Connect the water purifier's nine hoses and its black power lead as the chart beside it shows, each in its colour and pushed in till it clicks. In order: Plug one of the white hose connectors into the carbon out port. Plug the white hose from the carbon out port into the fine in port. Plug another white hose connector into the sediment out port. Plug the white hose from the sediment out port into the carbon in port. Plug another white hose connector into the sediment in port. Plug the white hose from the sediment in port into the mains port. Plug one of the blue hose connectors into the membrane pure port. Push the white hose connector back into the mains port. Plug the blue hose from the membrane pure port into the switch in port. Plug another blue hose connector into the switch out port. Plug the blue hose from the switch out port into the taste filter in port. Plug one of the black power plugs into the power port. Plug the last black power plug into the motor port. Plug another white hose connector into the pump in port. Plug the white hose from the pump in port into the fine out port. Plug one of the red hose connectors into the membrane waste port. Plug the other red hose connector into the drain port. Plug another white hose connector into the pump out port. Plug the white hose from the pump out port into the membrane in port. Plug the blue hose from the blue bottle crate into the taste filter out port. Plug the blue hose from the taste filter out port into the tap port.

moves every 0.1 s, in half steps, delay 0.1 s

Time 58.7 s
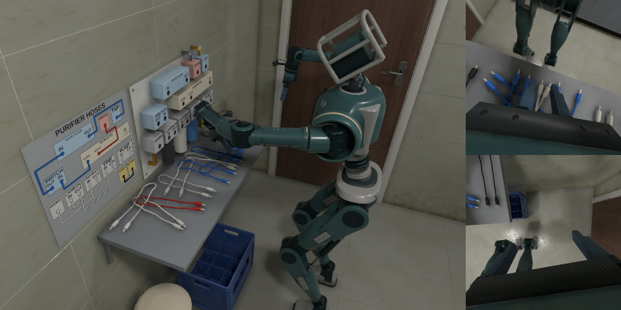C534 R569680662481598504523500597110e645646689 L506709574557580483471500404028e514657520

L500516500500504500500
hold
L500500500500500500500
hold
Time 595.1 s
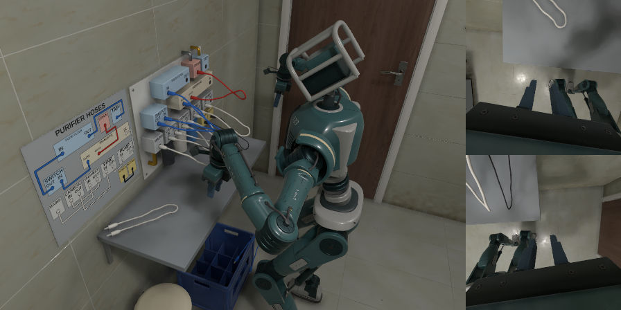C534 R555679628481598505523500597028e630653650 L490682467484598510550500586028e532656398

B498522500
B497524501
B497526501
B497528500
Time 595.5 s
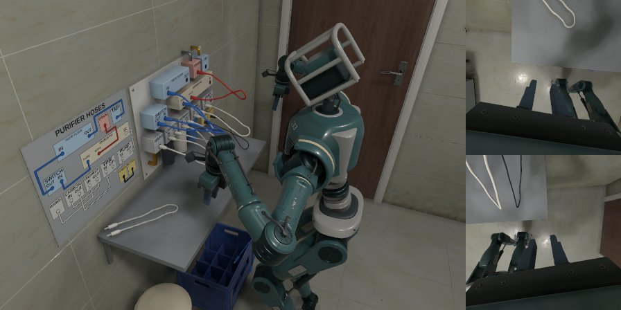C534 R552679619481598505523500597028e627653640 L488682457484598510550500586028e529656388

B497530500
B496531500
B496533500
B496535500
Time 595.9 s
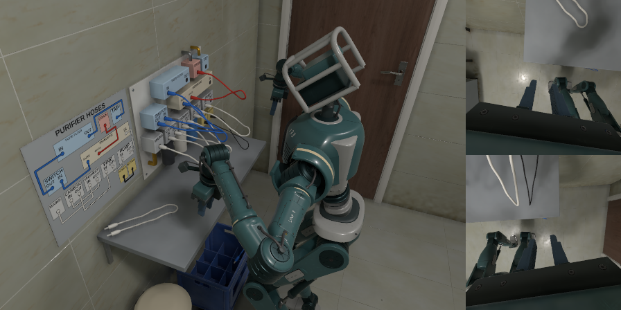C534 R549679606481598505523500597028e623653627 L484682445484598510550500586028e525656376

B496536501
B496537501
B496538500
B496539500
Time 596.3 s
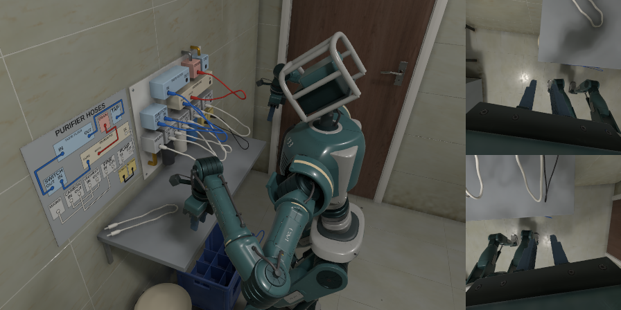C534 R544679591481598505523500597028e619653611 L480682429484598510550500586028e521656360

B496540501
B495540501
B495540500
B495540500
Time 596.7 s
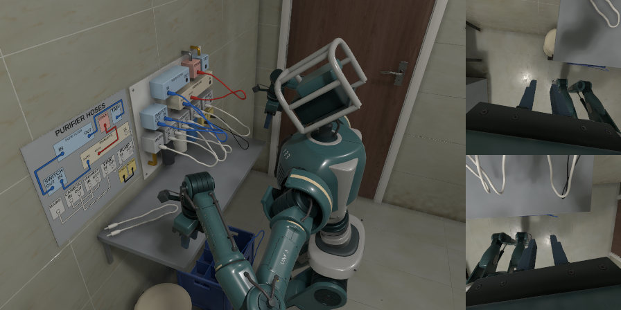C534 R540679574481598505523500597028e614653595 L476682412484598510550500587028e517656343

B496541500
B496541501
B496540501
B496539500
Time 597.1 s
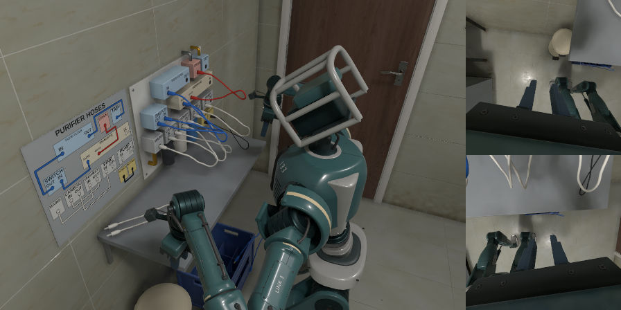C534 R535679557481598505523500597028e609653578 L471682395484598510550500587028e512656326

B496538500
B495537500
B495536501
B496535500
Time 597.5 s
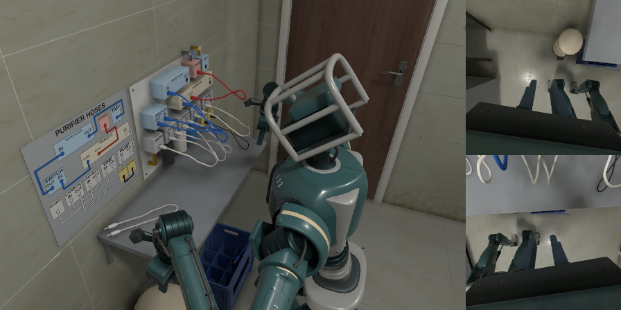C534 R531679543481598505523500597028e606653566 L467682381484598510550500587028e509656314

B497534500
B497532500
B497531501
B497529501
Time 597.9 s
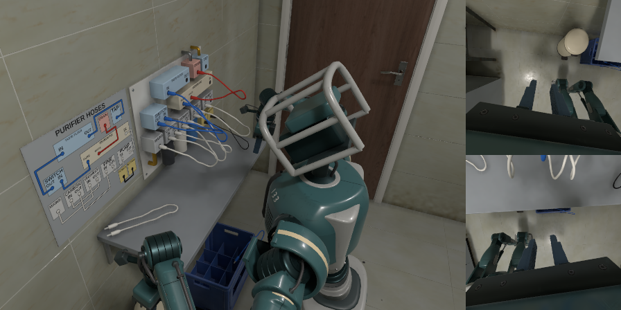C534 R526679527481598505522500597028e601653549 L463682365484598510550500587028e504656297

B497527500
B497524500
B497522500
B498520500
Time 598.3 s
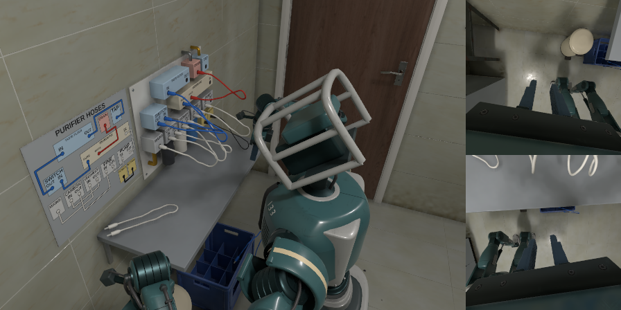C534 R523679516481598505522500597028e598653538 L460682354484598510550500587028e502656286

B498517500
B498515500
B498513500
B499510500
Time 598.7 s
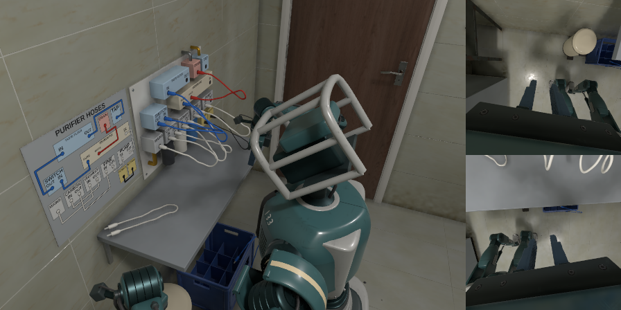C534 R521679510481598505522500597028e596653533 L458682348484598510550500587028e500656281

B500507500
B500504500
hold
hold
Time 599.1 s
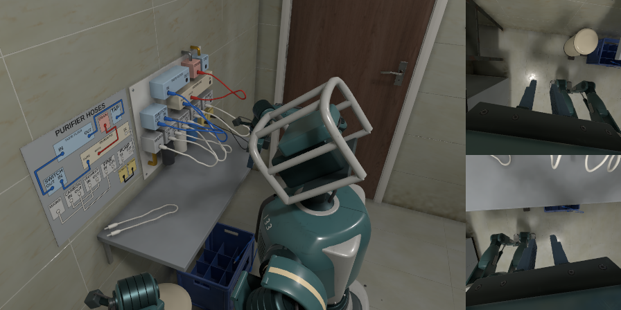C534 R520679507481598505522500597028e595653530 L457682345484598510550500587028e499656278

hold
hold
hold
R488498486499494498500
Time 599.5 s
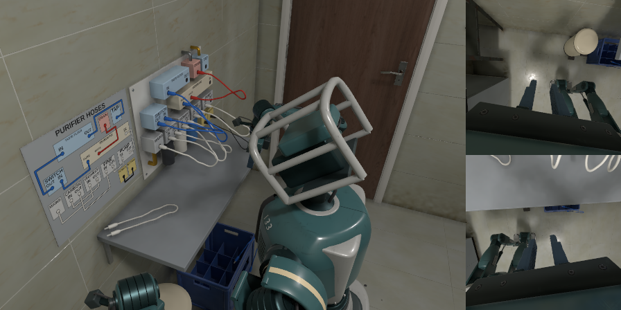C534 R521679507481598505522500597028e595653530 L457682345484598510550500587028e499656278

R473496472500490494500
R459492458499484492500
R448492448499480492500
R433494441499476492500
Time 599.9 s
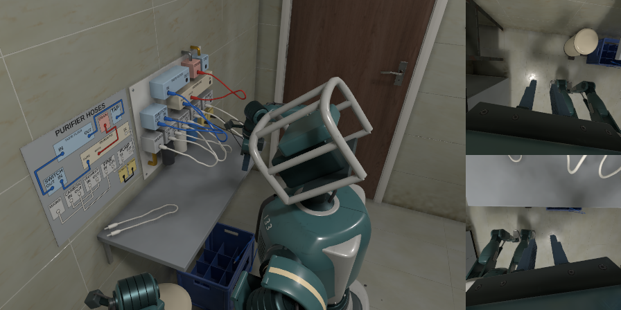C534 R513678498486599502511499599028e583643533 L457682345484598510550500587028e499656278

R423498438498474494500
R416502441499472498500e399444491
R411506445499474503500e403454483
R407512451499476507500e408472481
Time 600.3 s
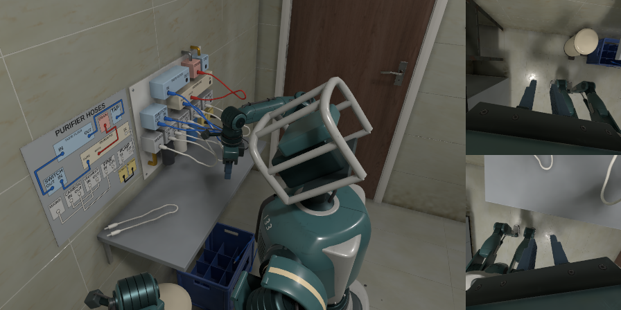C534 R498678487489599500494499600028e566634532 L457682345483598510550500587028e499655278

R403520457497476510500e416484480
R401524464497478514500
R399526470496480517500
R399530474495482519500
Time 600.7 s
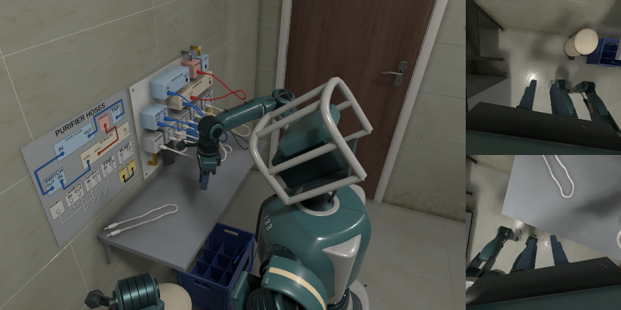C534 R474682477481598495475500597028e543630526 L457682345483598510550500587028e499656278

R398534477494482522500
R397536481493484525500e454524486
R397536486491484525500e458528487
R397538490489486526500e460532486
